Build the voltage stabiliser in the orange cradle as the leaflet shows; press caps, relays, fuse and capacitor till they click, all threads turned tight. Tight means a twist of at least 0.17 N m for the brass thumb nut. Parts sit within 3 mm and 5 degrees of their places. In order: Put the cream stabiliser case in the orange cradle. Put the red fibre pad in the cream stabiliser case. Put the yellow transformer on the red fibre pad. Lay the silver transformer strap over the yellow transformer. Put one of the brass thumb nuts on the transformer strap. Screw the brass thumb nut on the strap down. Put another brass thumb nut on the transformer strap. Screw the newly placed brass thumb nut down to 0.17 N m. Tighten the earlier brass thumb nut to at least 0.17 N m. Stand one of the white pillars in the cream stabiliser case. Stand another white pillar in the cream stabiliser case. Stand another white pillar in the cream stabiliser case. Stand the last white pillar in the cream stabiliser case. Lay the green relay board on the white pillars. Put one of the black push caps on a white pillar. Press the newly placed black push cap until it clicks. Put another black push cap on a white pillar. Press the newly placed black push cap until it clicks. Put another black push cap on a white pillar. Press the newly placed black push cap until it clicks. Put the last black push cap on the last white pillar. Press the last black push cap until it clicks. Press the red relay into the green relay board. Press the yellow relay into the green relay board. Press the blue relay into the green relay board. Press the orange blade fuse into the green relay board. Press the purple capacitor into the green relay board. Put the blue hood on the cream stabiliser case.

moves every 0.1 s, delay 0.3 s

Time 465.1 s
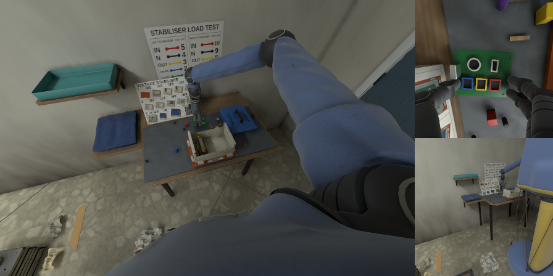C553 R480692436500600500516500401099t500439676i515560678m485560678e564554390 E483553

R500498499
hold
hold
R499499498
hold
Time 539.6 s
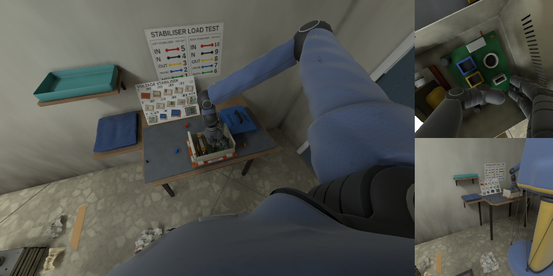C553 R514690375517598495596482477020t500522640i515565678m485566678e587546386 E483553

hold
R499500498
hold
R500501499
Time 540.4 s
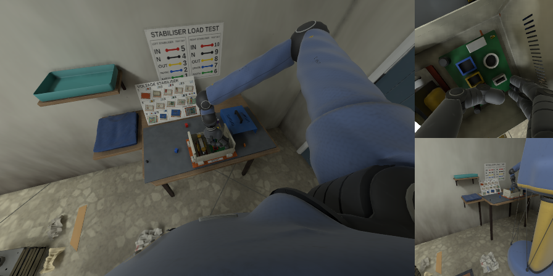C553 R514691375519598494595480477021t500522640i515564678m485566678e585547387 E483553

R500499499500500500500
hold
hold
hold
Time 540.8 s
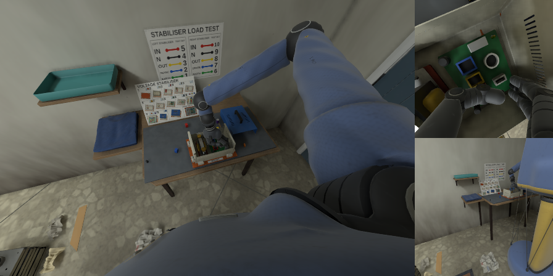C553 R514691375523597493595476479020t500522640i515564678m485566678e581547388 E483553

hold
Rt500500502i500506500m500495500
Rt500500501i500510499m500485500
Rt500500498i500513498
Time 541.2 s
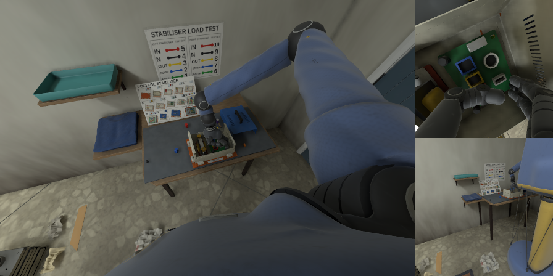C553 R514691375522597493595478479020t500522640i515564678m485565678e583547388 E483553

Ri500514497
Ri500512498m500493500
Ri500504500m500492500
Ri500497502m500491500
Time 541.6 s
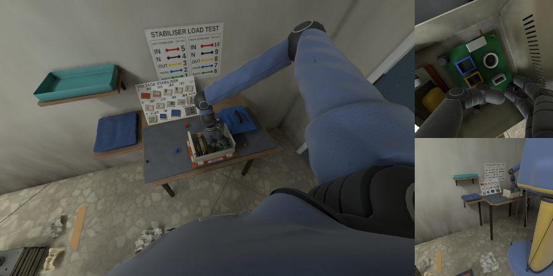C553 R514691375522597493595477479020t500522640i515574677m485556678e583547388 E483553

Rt500500501i500494502m500490500
Rm500490499
Rt500500502
Rt500500502
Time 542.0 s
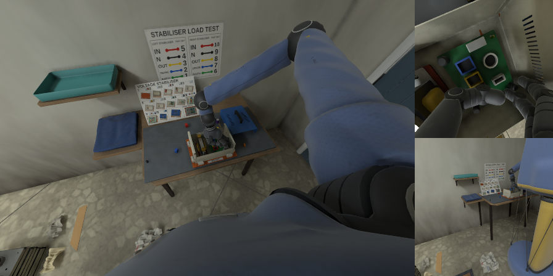C553 R514691375522597493595477479022t500522639i515580677m485554678e582547388 E483553

Rt500500502m500493500
R498498499t500500501
R498491499t500500497
R499484498t500499497
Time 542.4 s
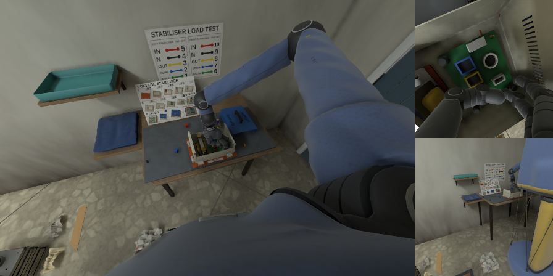C553 R514691375522597493595477479019t500522641i515577678m485550677e582547388 E483553

R497483497498501503500
R493487495496503506500
R490491495494504509500
R489495495493503510500
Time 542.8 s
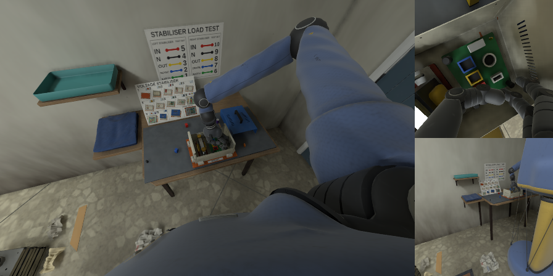C553 R514687374521598493595478479016t500521639i515577678m485544677e583545387 E483553

R492501497t500501501
R495504499498501502500t500501502
R495505499
R496506499500500501500t500500502
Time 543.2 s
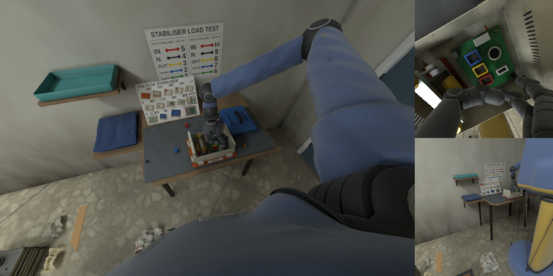C553 R510684373509598485596487476016t500521639i515577678m485544677e593545385 E483553

R497507499t500500501i500493502
R498508499t500500498i500487504
R499507499i500485504
Ri500482504
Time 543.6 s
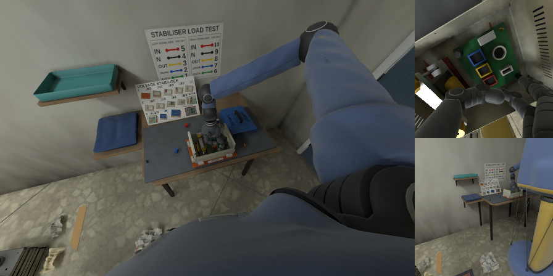C553 R508686373510598484596487476019t500522641i515583676m485544677e592547385 E483553

hold
hold
Rt500500501i500482504
R499503499
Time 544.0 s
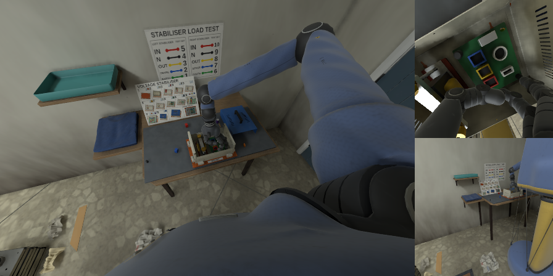C553 R508687374512598483596485476019t500522639i515584676m485544677e589548386 E483553

R500498498t500500502
R502493498t500500502i500482504e519495495
R503487498t500500502i500482503
R501480498t500500501i500483503
R501469497t500500497i500497501
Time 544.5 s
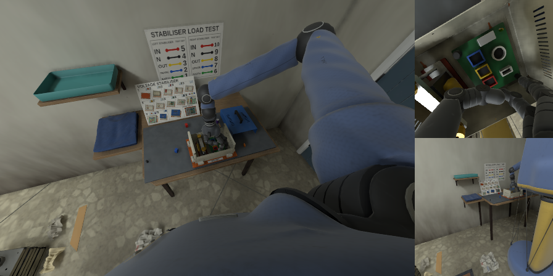C553 R509687373511598483596485476018t500522641i515581677m485544677e590547386 E483553

R500458498t500499497i500508499
R498455499i500511499
R495458498t500500499e503475495
R487465496500498499500e491476499
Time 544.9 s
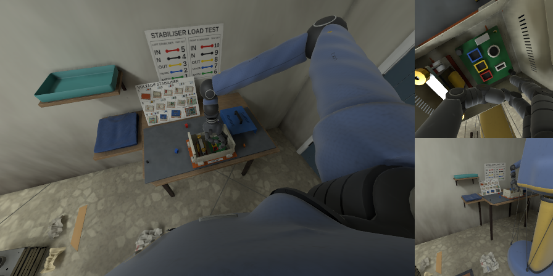C553 R509678372508598484596488476010t500522640i515566680m485544677e595543384 E483553

R478474494500496499500t500500501i500502499
R466483492501495499500
R458491490501494499500t500500502
R450496487501493499500t500500502
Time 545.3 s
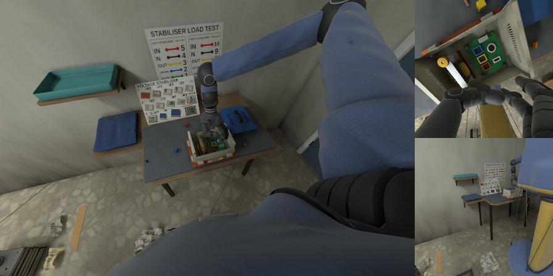C553 R505660372508599485597489477015t500522639i515575679m485544677e596530382 E483553

R446498486502492500500t500500502e443499511
R446499486502491500500t500500501e441498508
R445499486502491500500t500500497e442499506
R445500485502492500500t500500497e442502503
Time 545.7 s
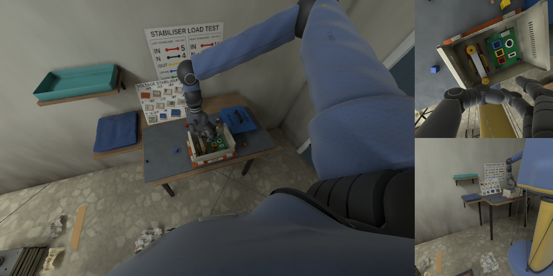C553 R487657368511599487598488486016t500521641i515576678m485544677e578528387 E483553

R445499486502492501500e442497499
R446499486502491501500e438483493
R446498487502491501500e439482490
R445498486502492501500e441492489
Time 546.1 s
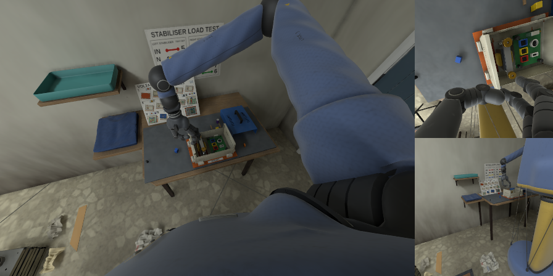C553 R465657363512599491599487498016t500522639i515576678m485544677e552527389 E483553

R445499486502492501500t500500501
R445499487502492501500t500500502
R447500487502492501500t500500502
R446500486503491501500t500500502
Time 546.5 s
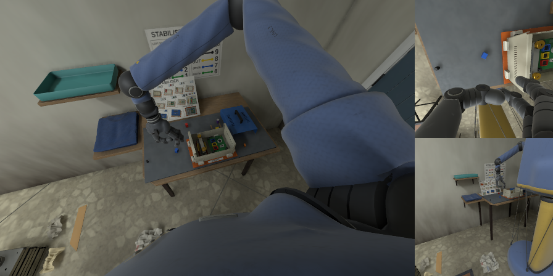C553 R442657358513599495599488511016t500522639i515576678m485544677e526522385 E483553

R446501486503491501500t500500501
R446506486502492501500t500500498
R447512486502492501500t500500497e451512478
R454522488502493501500e456516479
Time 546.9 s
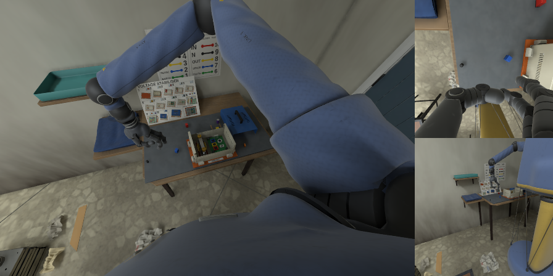C553 R419658353513599500597488523016t500521641i515576678m485544677e503523379 E483553

R460531490502494502500e464529484
R471540493502496502500e474539490
R480545494501497501500t500500501
R489543496501498501500
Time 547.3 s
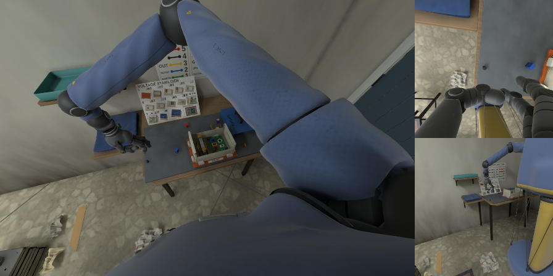C553 R398665348513599503594487533016t500522639i515576678m485544677e482527369 E483553

R496534498t500500502
R499525499t500500502
R501517500t500500502
R501508500t500500501
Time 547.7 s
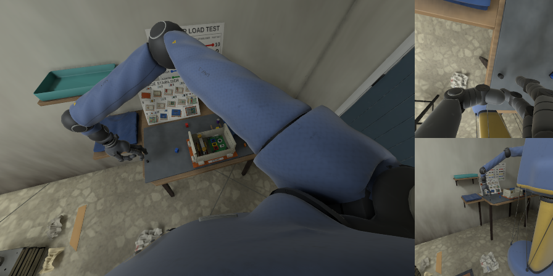C553 R391682346512599504592487537016t500522640i515576678m485544677e471542364 E483553

Rt500500497
Rt500500497
hold
hold
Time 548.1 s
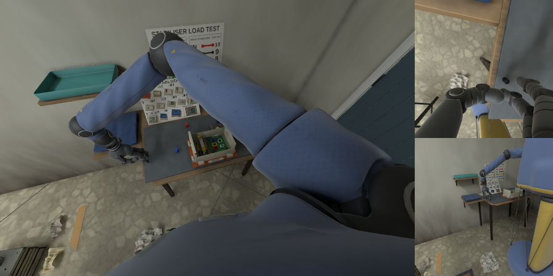C553 R390689346511599504592488536016t500522642i515576678m485544677e470548364 E483553

hold
R501500499t500500501
hold
Rt500500502
R501499500t500500502
Rt500500502
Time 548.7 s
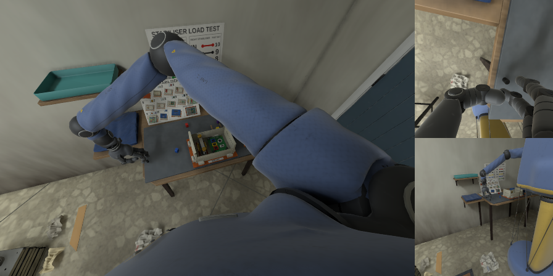C553 R390689346511599504592488536016t500522639i515576678m485544677e470548364 E483553

Rt500500501
Rt500500497i500492500m500517500
Rt500500497
Ri500492500m500516500
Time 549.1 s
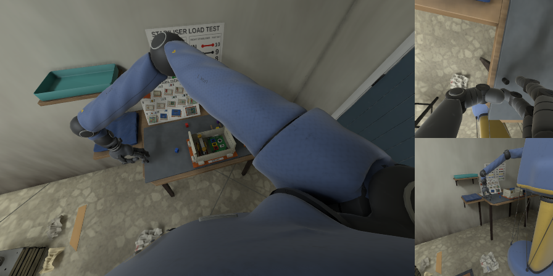C553 R391689347511599504592488536016t500522642i515576678m485544677e470548364 E483553

Rm500510500
Rm500507501
hold
Rt500500501
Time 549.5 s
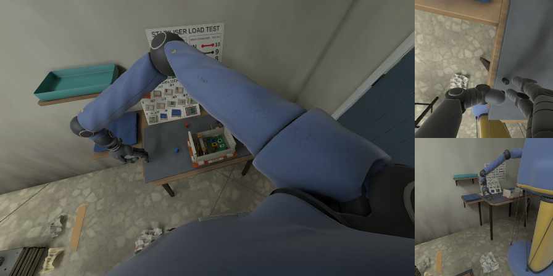C553 R391689347511599504592488536020t500522639i515568678m485561678e470548364 E483553

Rt500500502
Rt500500502
Rt500500502
Rt500500501
Rt500500498
hold
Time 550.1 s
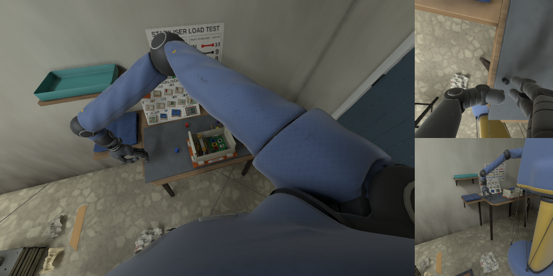C553 R391689347511599504592488536022t500522641i515567678m485567678e470548364 E483553

R498501498
R496506497
R495509496
R497509497
R499508499t500500501
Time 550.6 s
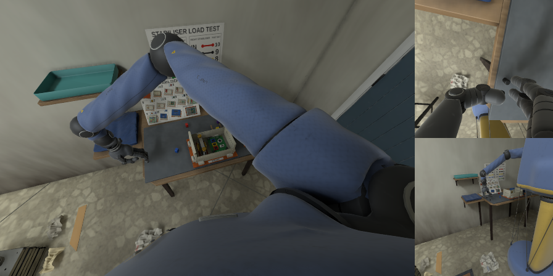C553 R390690346511599504592488536022t500522639i515567678m485567678e470548364 E483553

R501508500
R501508499t500500502
R501509499i500499501e502514501
R501509499500499501500m500500499e503516503
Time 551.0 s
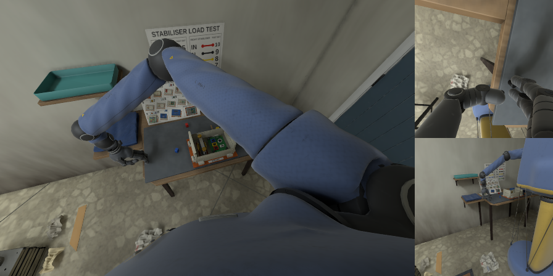C553 R389694346511599504592488536022t500522640i515567678m485567678e468551363 E483553

R501507499t500500498i500498502
Rt500500497i500496501m500498499
Ri500495501m500497501
Ri500494500m500497502
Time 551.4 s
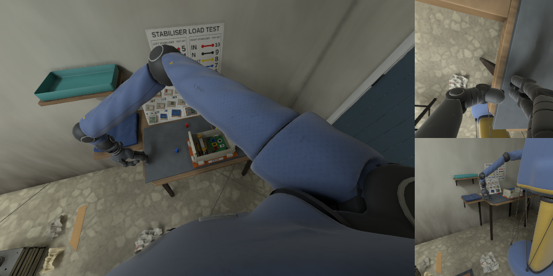C553 R389697346513599505592486537023t500522641i515568678m485567677e467555362 E483553

R501499499
R501495499
R500494499
R501495499
hold
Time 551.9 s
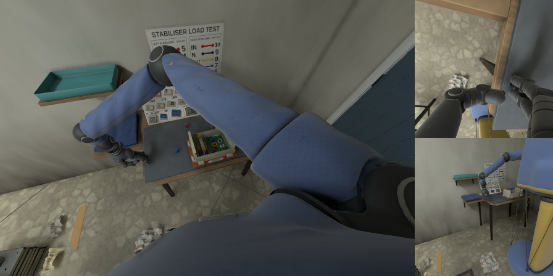C553 R389697346513599505592486537021t500522638i515565678m485566678e467555362 E483553

hold
hold
R500489499
R500476499
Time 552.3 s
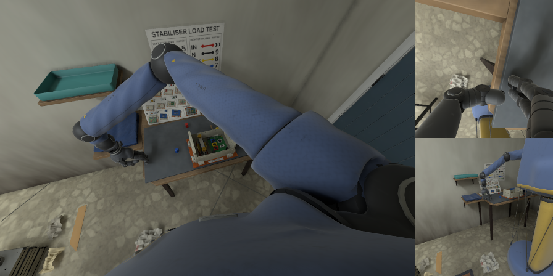C553 R389696346511599505592488537019t500522638i515561679m485566679e469554363 E483553

R500461500
R501451499
R503448500
R508451502
